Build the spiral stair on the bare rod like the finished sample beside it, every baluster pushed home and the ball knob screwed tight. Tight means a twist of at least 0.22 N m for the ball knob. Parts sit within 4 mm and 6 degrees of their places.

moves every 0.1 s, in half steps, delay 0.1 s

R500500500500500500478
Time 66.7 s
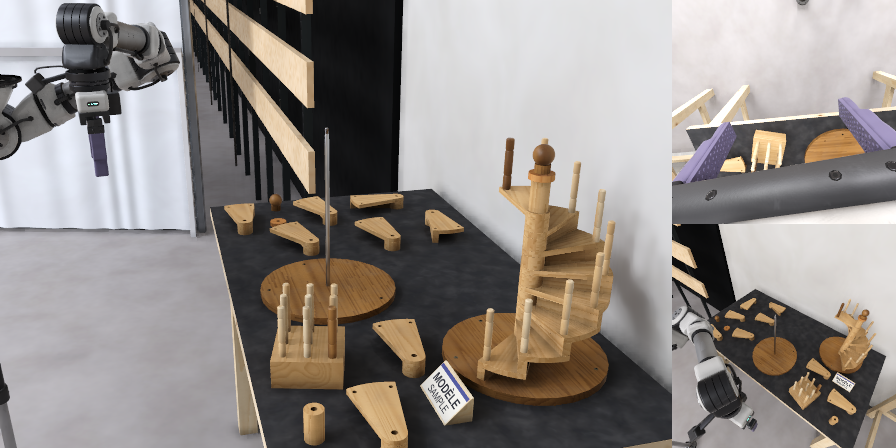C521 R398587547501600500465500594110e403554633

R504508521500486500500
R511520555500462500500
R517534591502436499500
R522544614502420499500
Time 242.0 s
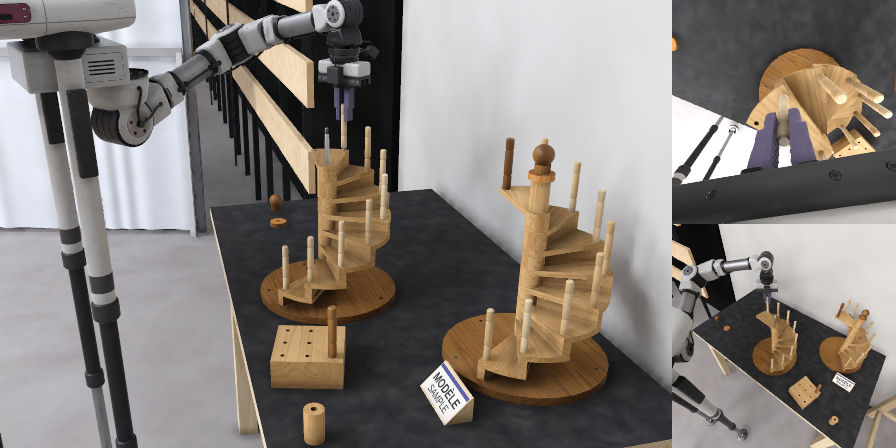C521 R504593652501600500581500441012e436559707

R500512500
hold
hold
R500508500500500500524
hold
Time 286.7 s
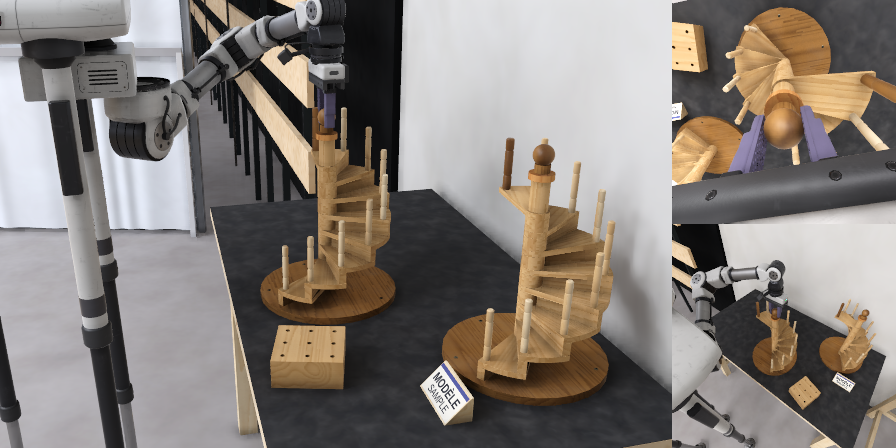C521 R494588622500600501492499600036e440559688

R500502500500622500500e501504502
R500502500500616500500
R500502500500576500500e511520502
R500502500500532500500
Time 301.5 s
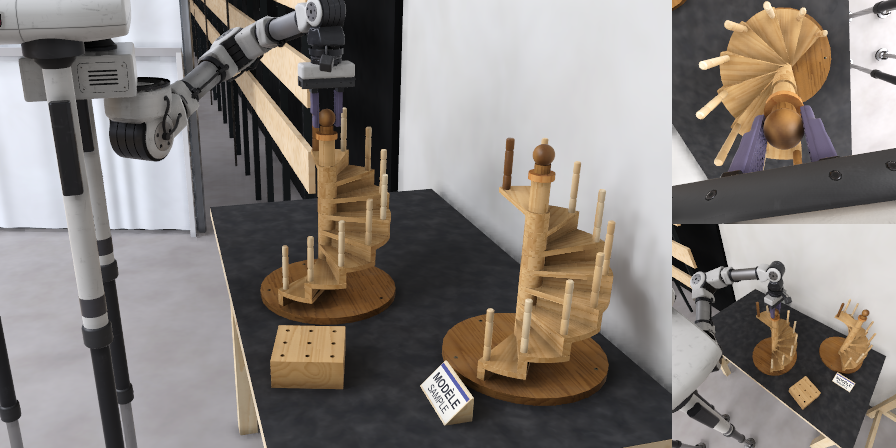C521 R494589622500600500400500496036e439559688

R500502500500620500500e498498501
R500502500500620500500e498500501
R500502500500620500500e498500501
R500502500500620500500e498500501
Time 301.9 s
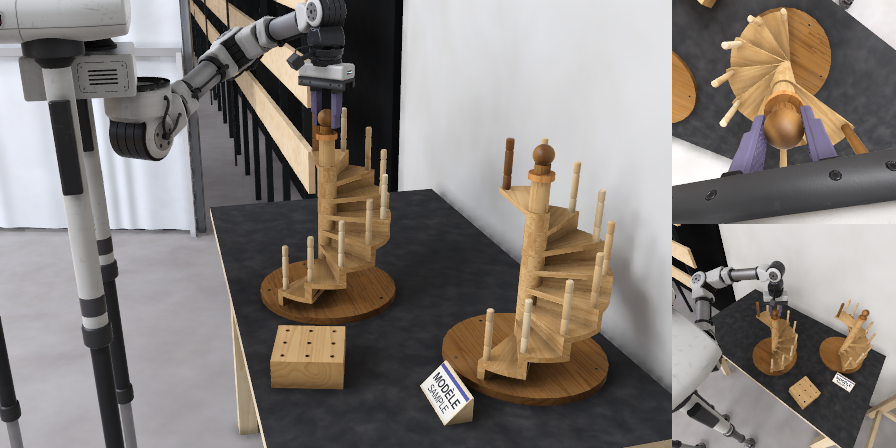C521 R494589622500600500430500571036e439559688

R500502500500620500500e503506501
R500502500500620500500e499504503
R500502500500622500500e508514502
R500502500500620500500e504508502
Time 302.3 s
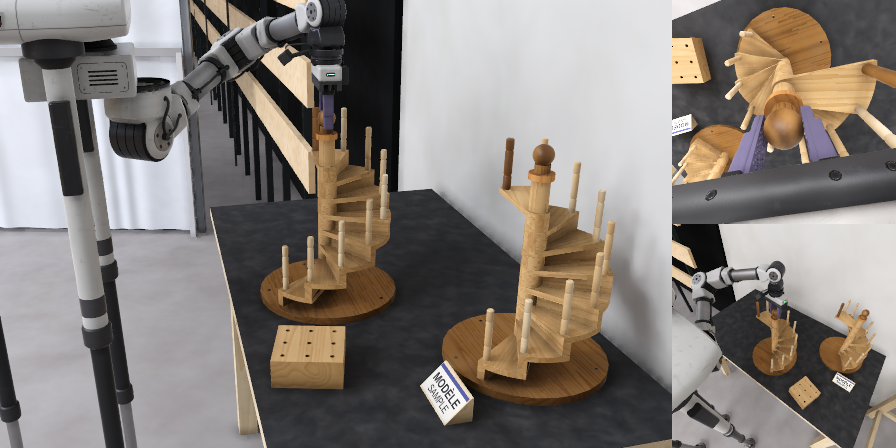C521 R494589622500600501505499600036e440559688

R500502500500612500500e508516502
R500502500500574500500
R500502500500532500500
hold
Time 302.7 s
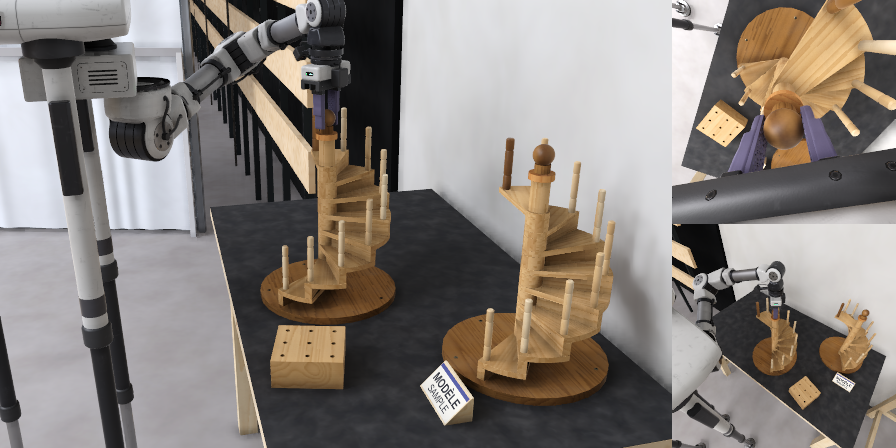C521 R494589622500600501563499578036e442562688

hold
R500502500500500500511
hold
hold
hold
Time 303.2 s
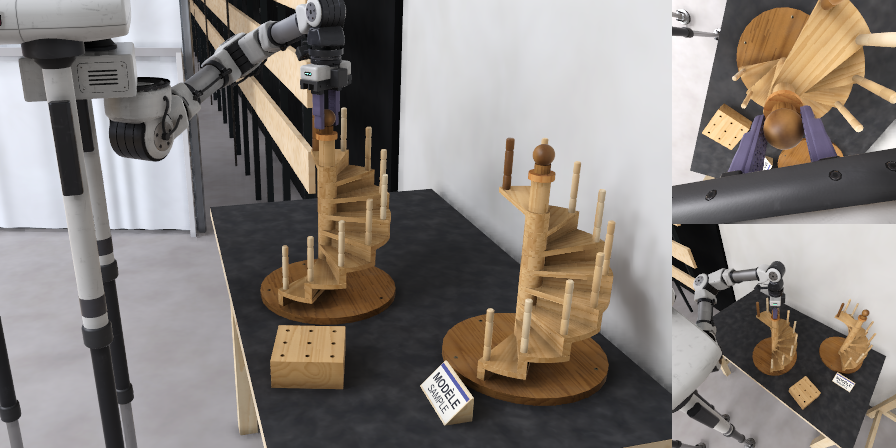C521 R494589622500600501564499577044e442562688

R500500500500492500500
R500500500500454500500
R500498500500410500500e472456497
R500498500500384500500
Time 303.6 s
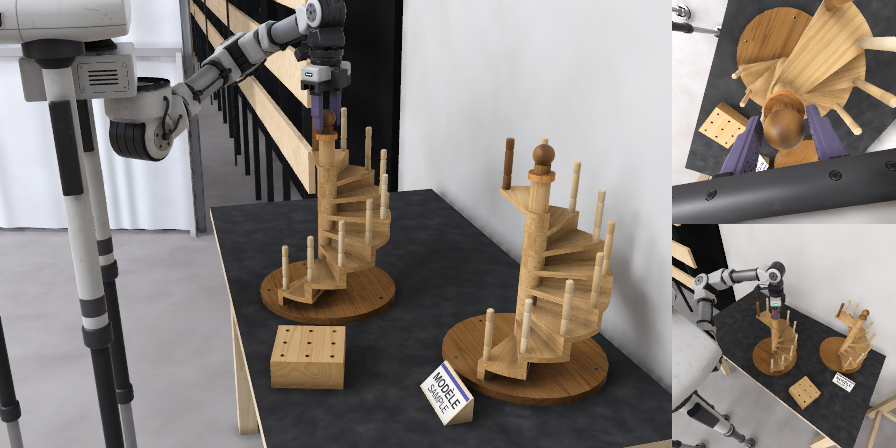C521 R494589622500600501548499588047e439558688

R498498501500380500500
R500500500499380498500e475464494
R500500500499380498500e490488499
R500500500500380500500e494492499
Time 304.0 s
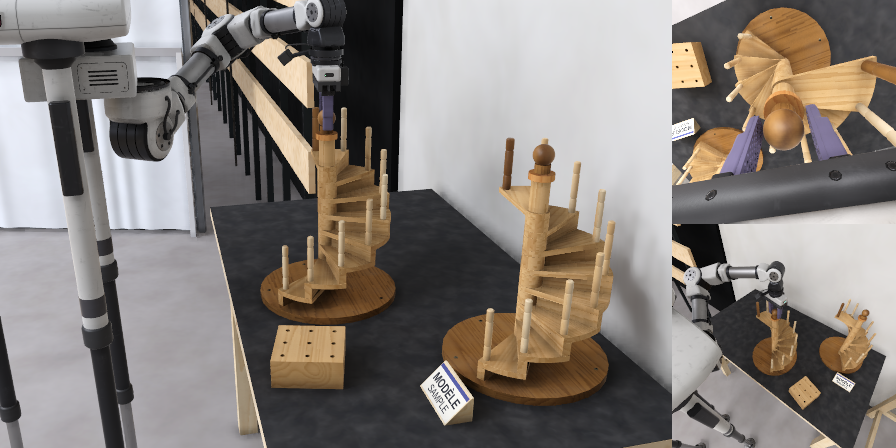C521 R494589622501600501468500595047e434551687

R500500500500380500500e500500500
R500500500500380500500e501502502
R500500500499382498500e501506502
R500500500500380500500e500500500
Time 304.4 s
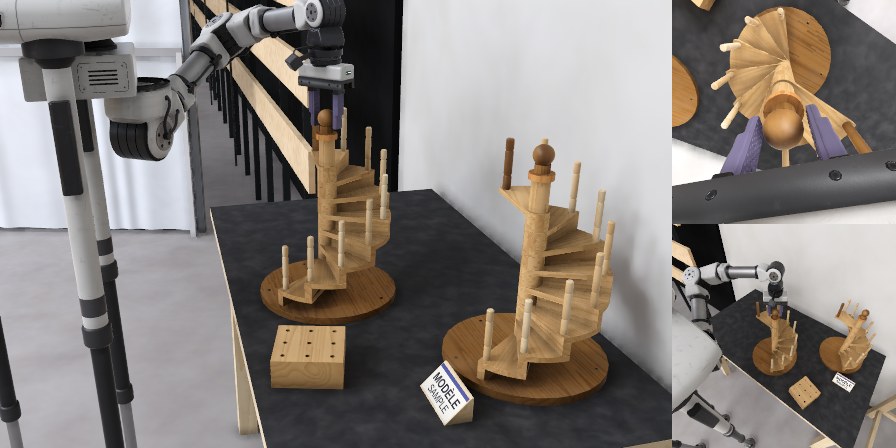C521 R494589622500600501409500540047e434551687

R500500500500380500500e500500500
R502500499500380500500e500498500
R500500500500380500500e498500501
R500500500500380500500e503506501
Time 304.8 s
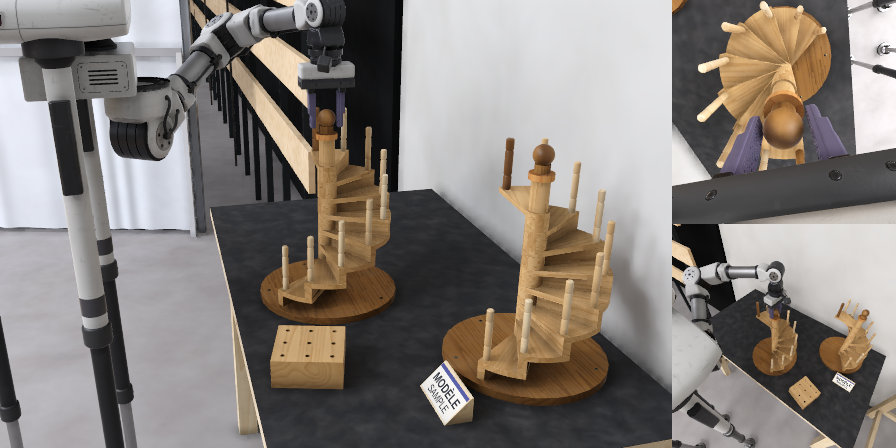C521 R494589622500600501408501460047e434550687

R500500500500380500500e497498499
R500500500500380500500e497496499
R500498500500380500500e501500502
R500500500500380500500e498498501
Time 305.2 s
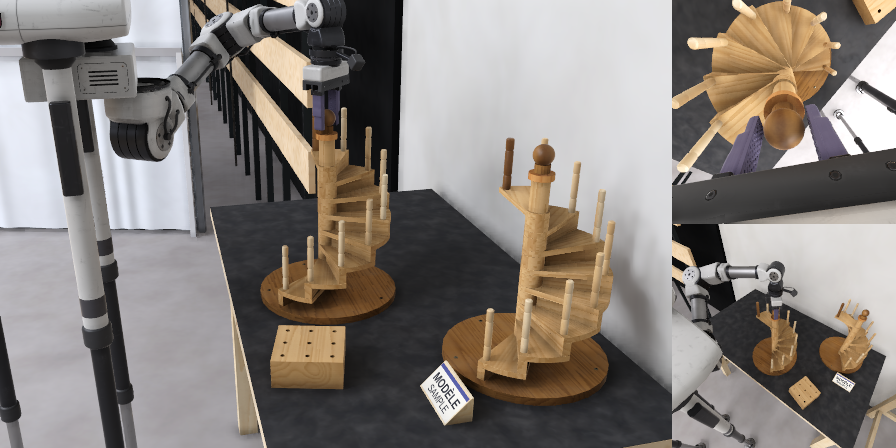C521 R494589622500600501467501405047e434550687

R500502500500380500500e497496499
R500500500500380500500e500502500
R499500498500380500500e504508502
R500500500500380500500e499498498
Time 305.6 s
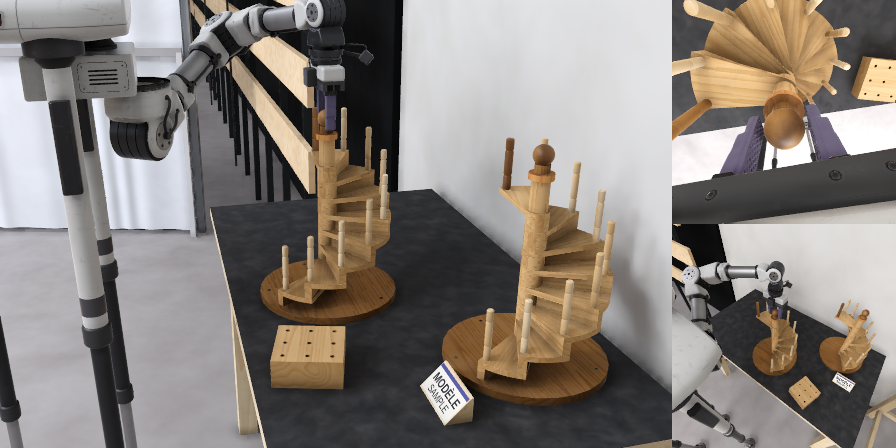C521 R494589622500600500547500412047e434551687

R500500500502380499500e499496498
R500500500500380500500e502500499
R500500500500380500500e497494499
R501500502500380500500e487478494
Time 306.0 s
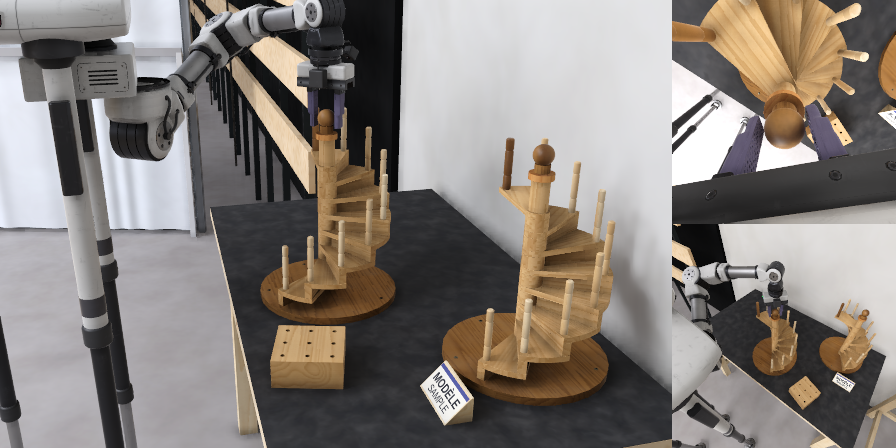C521 R494589622501600500597499475047e434550687

R500500500500388500500e490482495
R499500498500426500500
R500500500
hold
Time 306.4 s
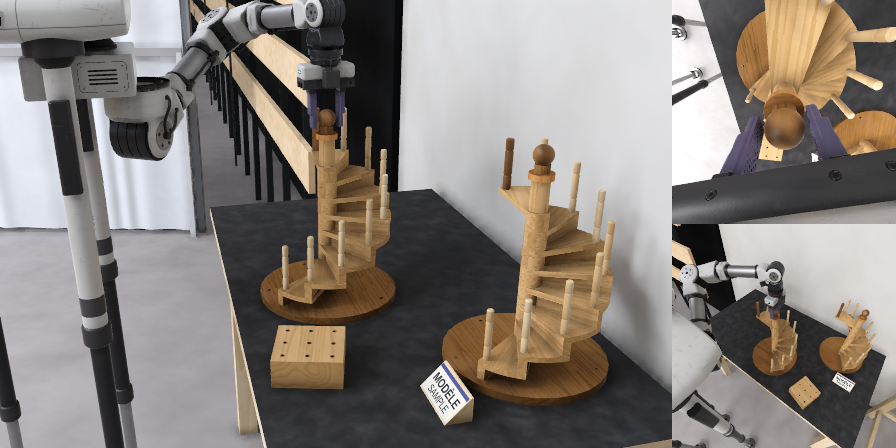C521 R494589622501600501593499538047e432547686

R500500500500500500500
hold
R500500500
R500500500500500500460
R500500500500500500460
R500500500500500500460
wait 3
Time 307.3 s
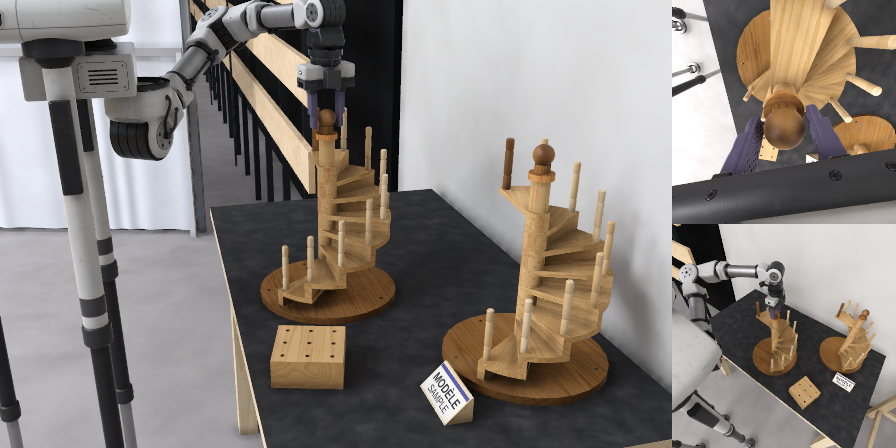C521 R494589622501600501592499538042e432546686

R500500500500500500463
hold
R500500500500526500500e510520505
R500500500500570500500
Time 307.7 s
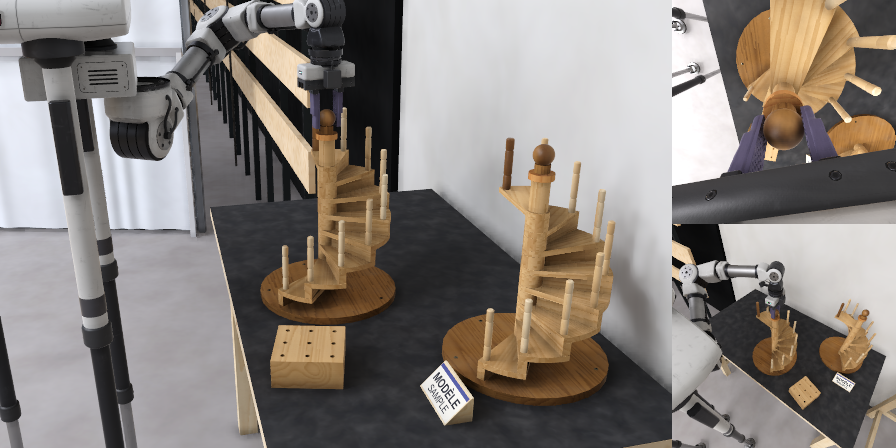C521 R494589622501600501593499538036e433548686

R500502500500604500500
R499502498500618500500e539562513
R499502498500620500500e531550509
R499502498500620500500e517526504
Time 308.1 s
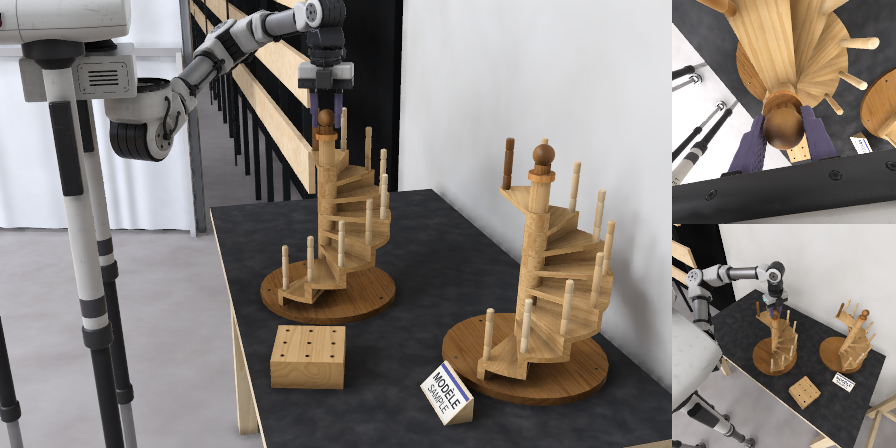C521 R494589622501600501595499469036e439558688

R500502500500620500500e500502500
R500502500501620502500e499496498
R500502500501620502500e503502498
R500502500501620502500e502500499
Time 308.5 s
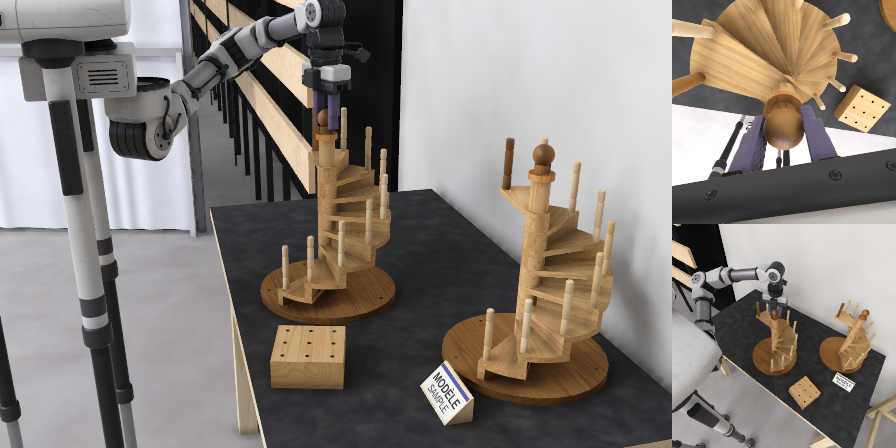C521 R494589622501600500542500409036e439559688

R500502500501620502500e499496498
R500502500500620500500e500500500
R500502500500620500500e500498500
R500502500500620500500e497494499
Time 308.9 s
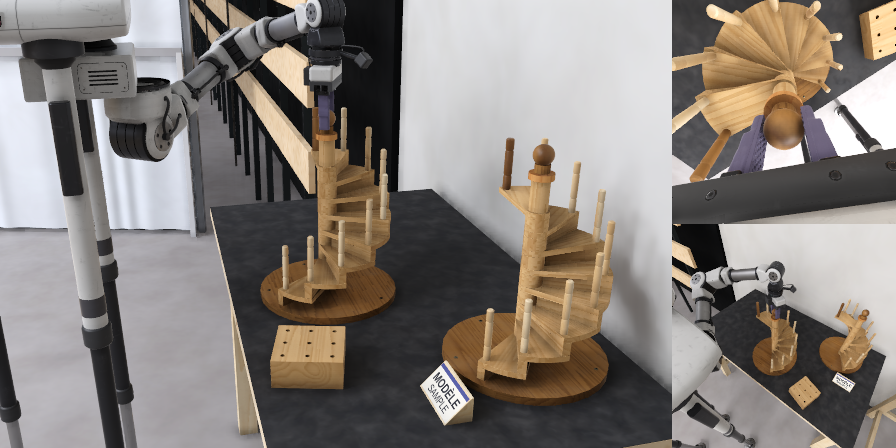C521 R494589622501600500462500408036e439559688

R500502500500620500500e500500500
R500502500502620499500e500500500
R500502500502622499500e506506498
R500502500500622500500e500502500
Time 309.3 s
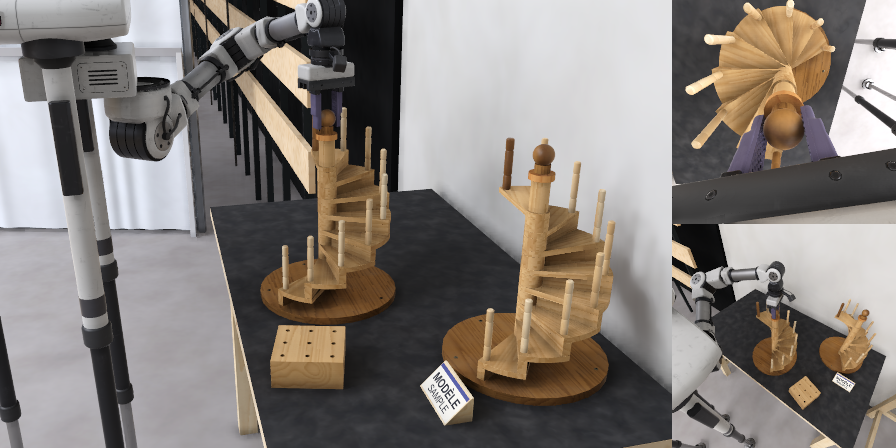C521 R494589622500600500406500465036e439559688

R500502500500620500500e496496500
R500502500500620500500e498500501
R500502500500620500500e501502502
R500502500500622500500e501504502
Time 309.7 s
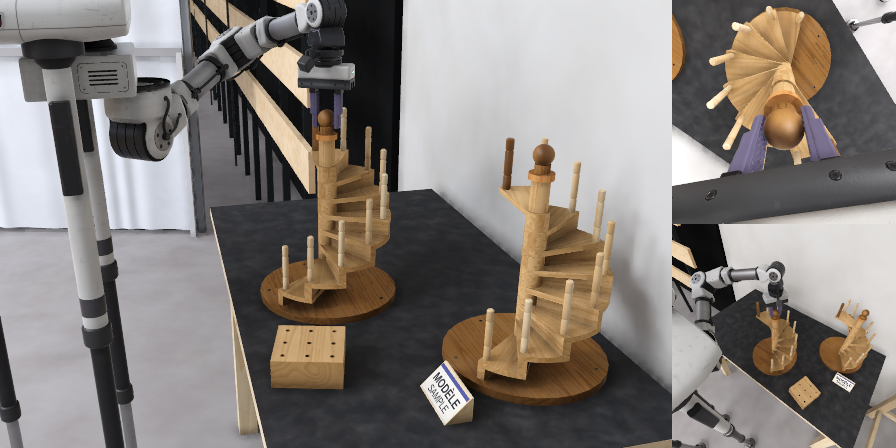C521 R494589622500600500411500546036e439559688

R500502500500622500500e501502502
R500502500500622500500e498500501
R500502500500620500500e498500501
R499502498500620500500e501506502
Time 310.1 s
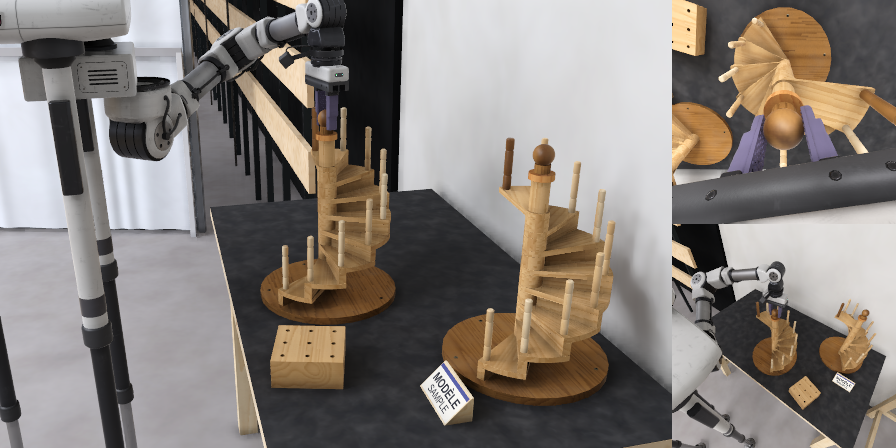C521 R494589622500600501474500596036e439559688

R499502498500622500500e506510501
R499502498500622500500e507514503
R500502500500598500500
R500502500500554500500
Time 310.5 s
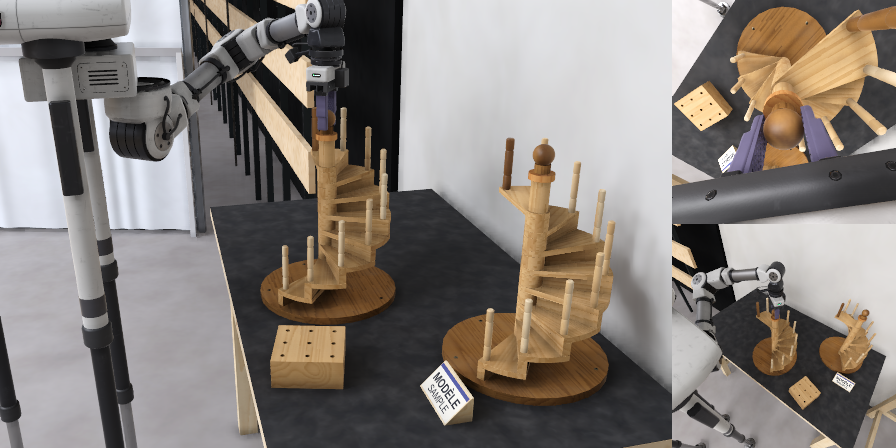C521 R494589622500600501552499586036e441561688

hold
hold
hold
R499502498500502500510
hold
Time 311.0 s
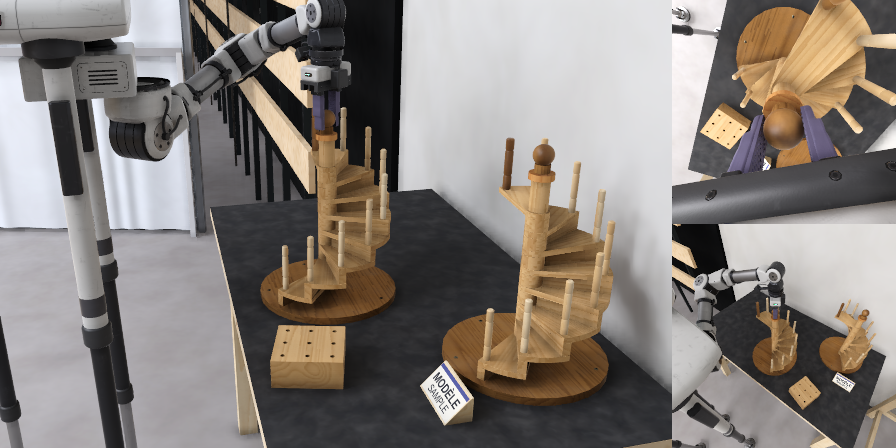C521 R494589622500600501563499578036e442562688

hold
R500502500
hold
hold
R500498500500480500500e490484499
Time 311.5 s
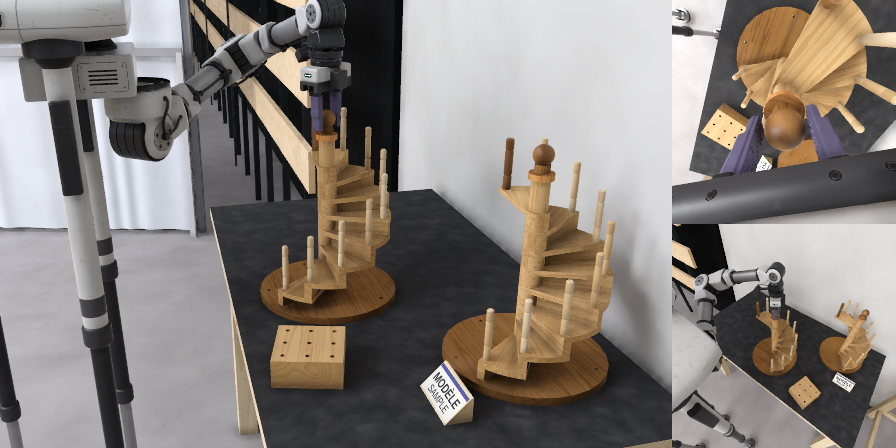C521 R494590622500600501563499577046e442563689

R500498500500442500500
R498498501500412500500
R498498501500402500500
R500500500500400500500e469448491
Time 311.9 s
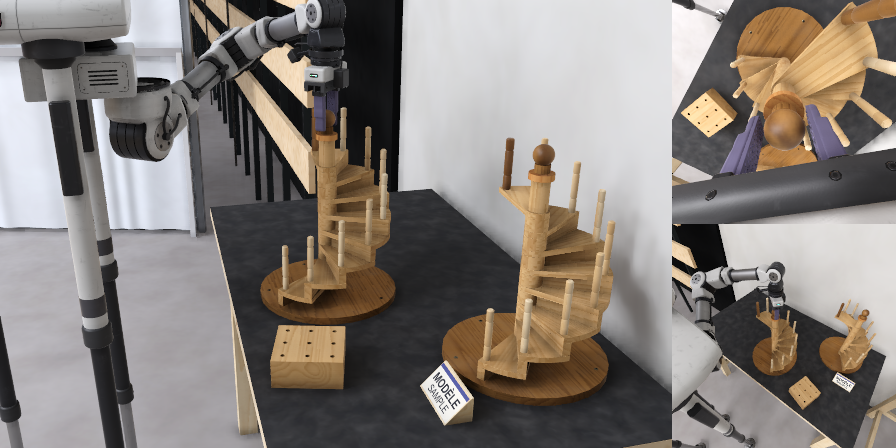C521 R494589622500600501526499596046e437555688

R502500499500400500500e477462493
R500500500500420500500e492490498
R500500500499458498500
hold
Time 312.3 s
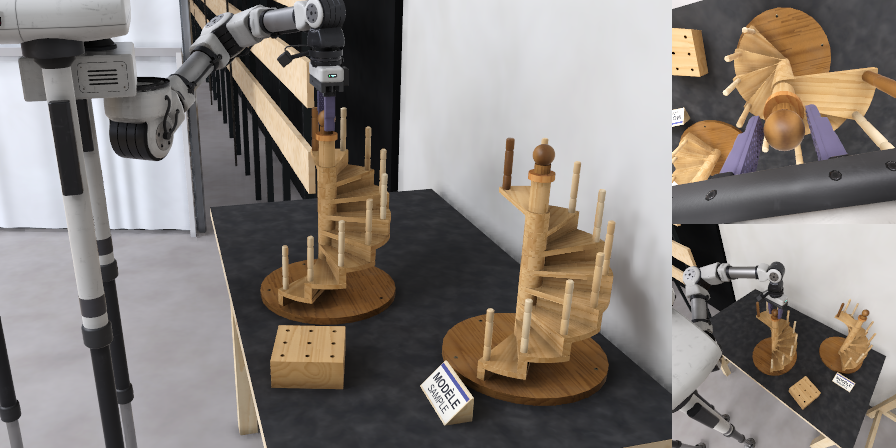C521 R494589622500600501467499594046e434551687

R500498500500500500500
hold
R500500500500500500460
R500502500500500500460
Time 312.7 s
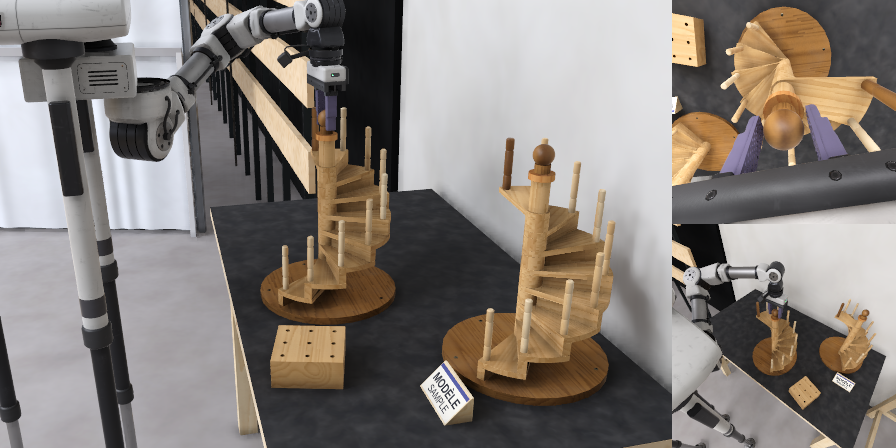C521 R494589622501600501466500594046e434551687

R500500500500500500460
hold
R500500500500500500460
R500500500500500500490
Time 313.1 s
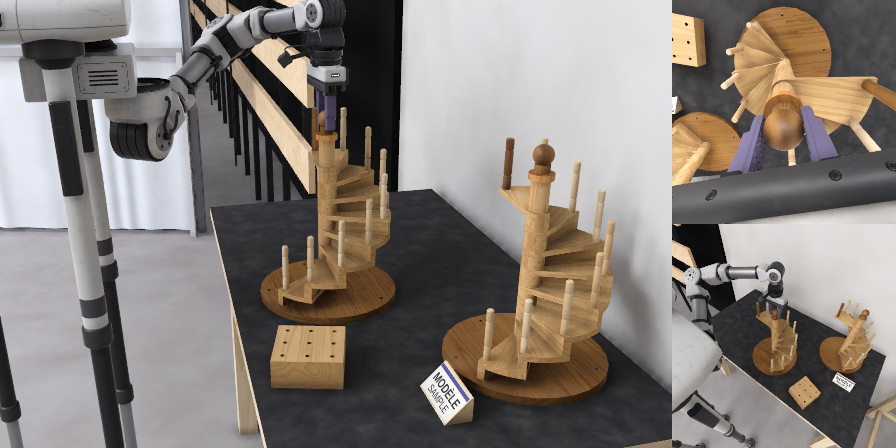C521 R494589622501600500466500594036e434551687

R500500500500508500490
R500502500500540500490
R500502500500576500500
R500502500500600500500
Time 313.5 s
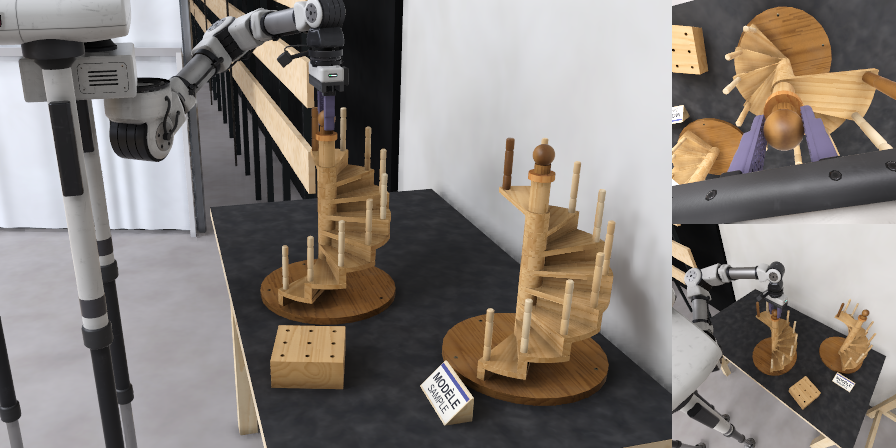C521 R494589622501600500489500599036e437555688

R500502500500606500500e532550506
R500502500500606500500e515522502
R500502500500600500500e507510500
R500502500500566500500
